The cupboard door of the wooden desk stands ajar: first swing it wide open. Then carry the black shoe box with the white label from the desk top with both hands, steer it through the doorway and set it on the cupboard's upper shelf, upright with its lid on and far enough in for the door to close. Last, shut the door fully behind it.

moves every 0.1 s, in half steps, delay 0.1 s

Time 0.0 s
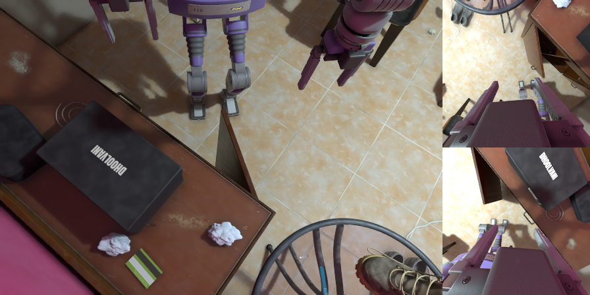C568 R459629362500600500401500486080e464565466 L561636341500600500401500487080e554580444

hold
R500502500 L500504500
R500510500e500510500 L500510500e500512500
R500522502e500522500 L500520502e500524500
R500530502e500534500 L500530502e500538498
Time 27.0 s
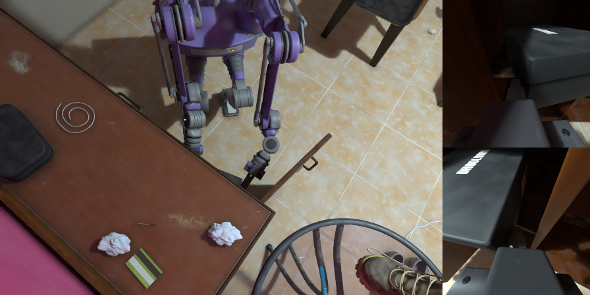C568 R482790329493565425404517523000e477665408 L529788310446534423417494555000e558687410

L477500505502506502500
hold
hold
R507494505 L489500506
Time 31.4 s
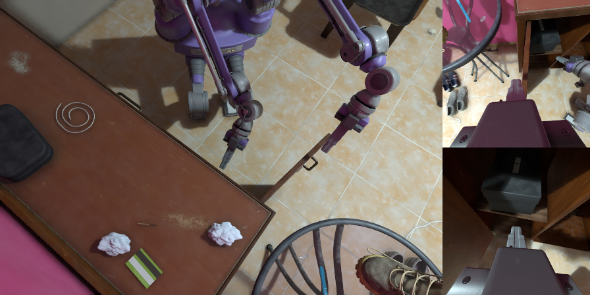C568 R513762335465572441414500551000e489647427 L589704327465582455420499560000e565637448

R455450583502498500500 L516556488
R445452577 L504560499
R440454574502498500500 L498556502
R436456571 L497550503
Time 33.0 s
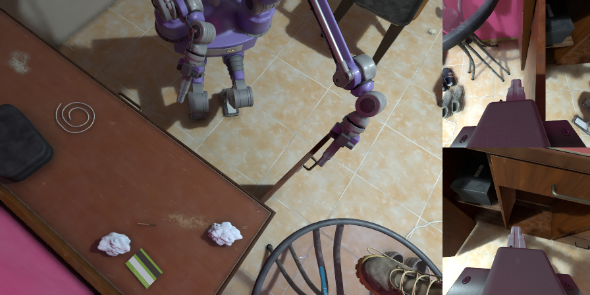C568 R474731384468575442412500548000e448624489 L592726325465582454420500560000e569643441

R500500500500500500540 L481510527
R500500500500500500540 L473514535
R500500500500500500540 L469514537
R500500500500500500540 L464512541
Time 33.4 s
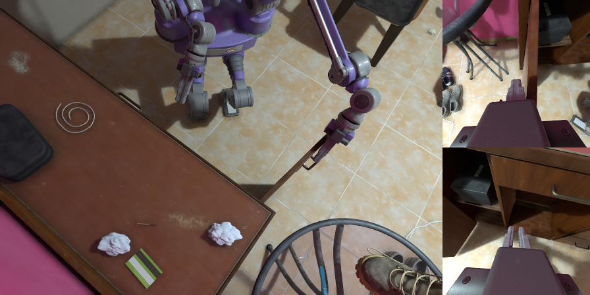C568 R473731384468575442412500548018e448624489 L589728329465582454420500560000e567640444

R500500500500500500540 L458508544
R500500500500500500533 L450506545
L443504547
L434500547
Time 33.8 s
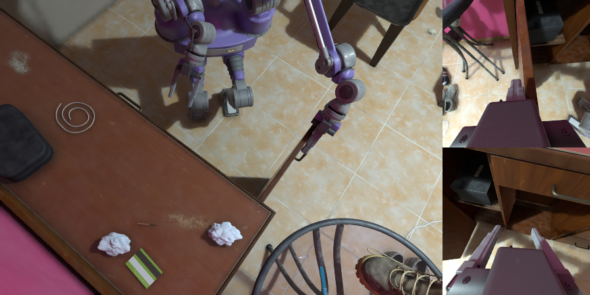C568 R474731384468575442412500548076e448624489 L580730338466582454420500560000e562634451

L428500544
L421500540
L414500537
L410500530
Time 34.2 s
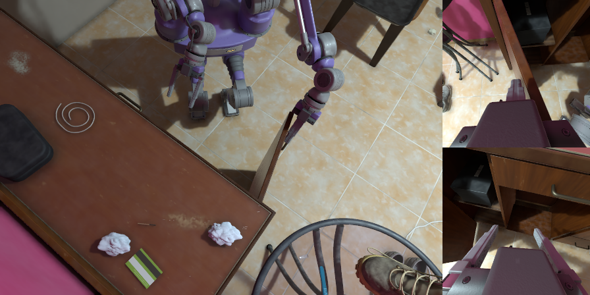C568 R474731384468575442412500548080e448624489 L565730347466582454420500560000e556629461

L409500524
L407500516
L406500510500502500500
L406500500
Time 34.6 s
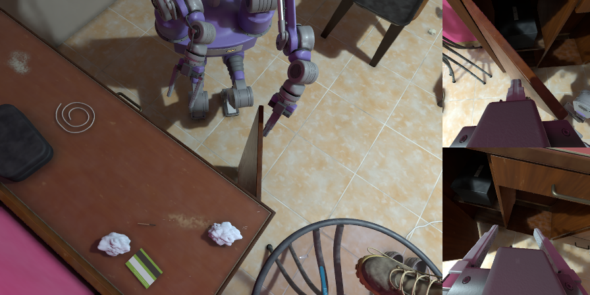C568 R474731384468575442412500548080e448624489 L546730353466582454420500560000e553626469

L407500494500500500500
L407500487
L410500481
L414500473
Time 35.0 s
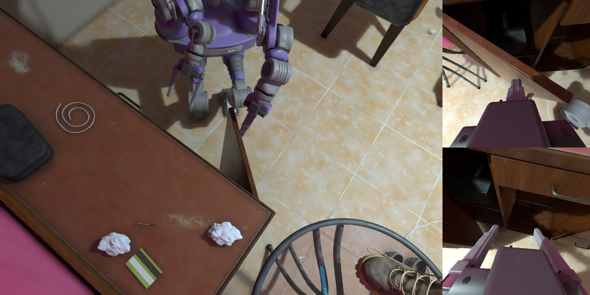C568 R474731384468575442412500548080e448624489 L526730352466582454420501560000e552626468

L418500469
L425500467
L433500465
L443500463
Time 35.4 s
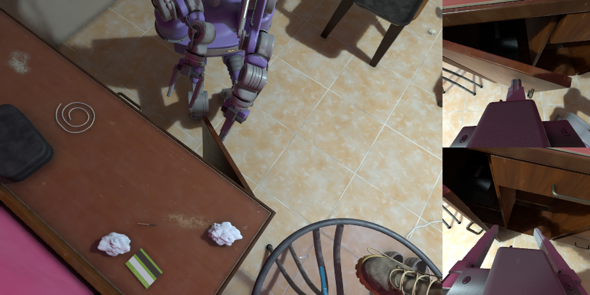C568 R474731384468575442412500548080e448624489 L508730345466582454420501560000e550629461

L449500462
L454500465
L460500466
L467500468
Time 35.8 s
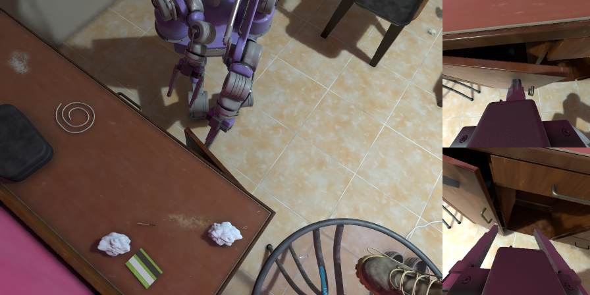C568 R474731384468575442412500548080e448624489 L497730338466582454420500560000e547632454

L472500473
L477500476
L481500479
L486500485
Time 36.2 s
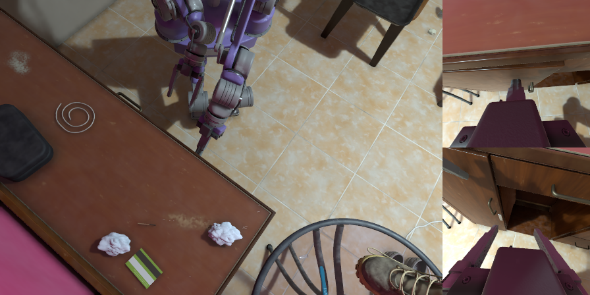C568 R474731384468575442412500548080e448624489 L490730332466582454420500560000e544635448

L487500488
L492500493
hold
hold
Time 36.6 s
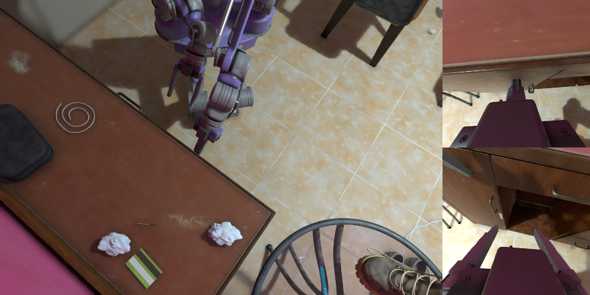C568 R474731384468575441412500548080e448624489 L489731330466582455420500560000e543637446

L514490507498500502540
L537480519498500502540
L558472532498500500540
L566470541500500500540
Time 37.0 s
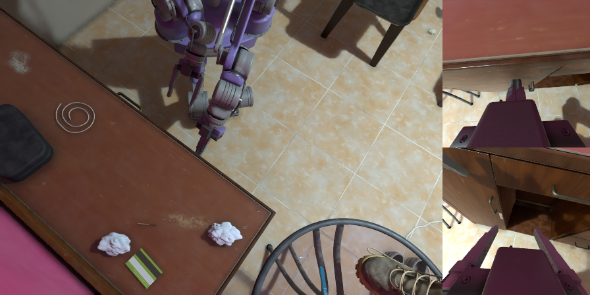C568 R473731384468575442412500548080e448624489 L492729331466582454420500560006e545635449

L564470541500500500540
L559472536500500500540
L551476530500500500531
L542480524
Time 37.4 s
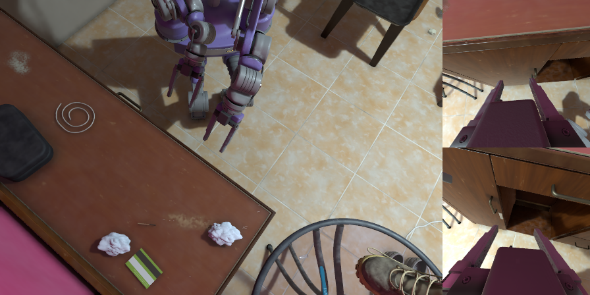C568 R474731384468575442412500548080e448624489 L505722340466582454420500560064e550629460

L523488513
hold
hold
hold
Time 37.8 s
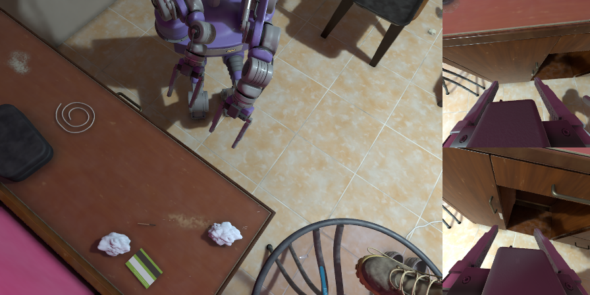C568 R474731384468575442412500548080e448624489 L511719343466582454420500560080e551627465

hold
hold
hold
hold
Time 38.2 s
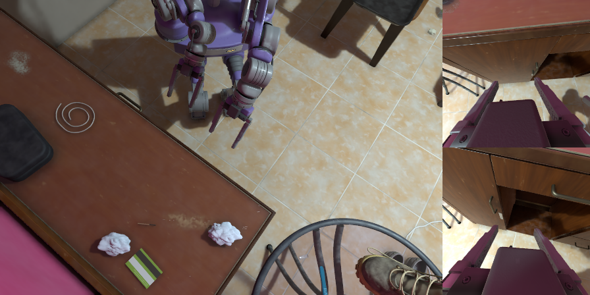C568 R474731384468575442412500548080e448624489 L511719343466582454420500560080e551627465

hold
hold
hold
hold
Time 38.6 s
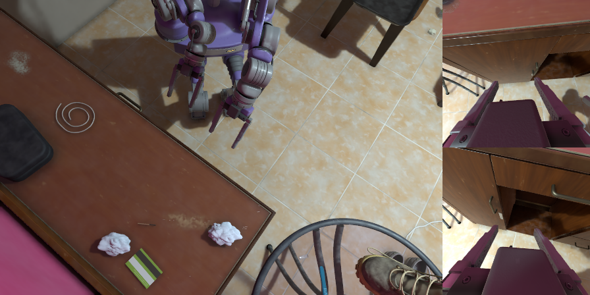C568 R474731384468575442412500548080e448624489 L511719343466582454420500560080e551627465

done
